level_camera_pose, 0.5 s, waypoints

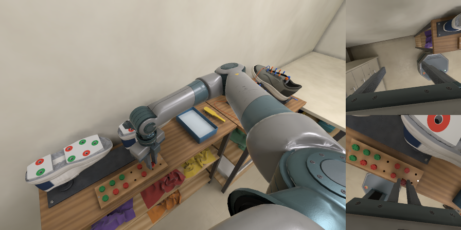R -86 592 324, 0 100 0, 62 0 78, 20. L -649 353 -65, 0 100 0, 83 0 55, 128. Base. Head -33 44. Camera 648, 0 69 72, 100 0 0
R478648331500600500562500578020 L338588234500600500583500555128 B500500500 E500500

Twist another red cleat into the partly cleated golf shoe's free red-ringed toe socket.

R480614349500600500511500599000
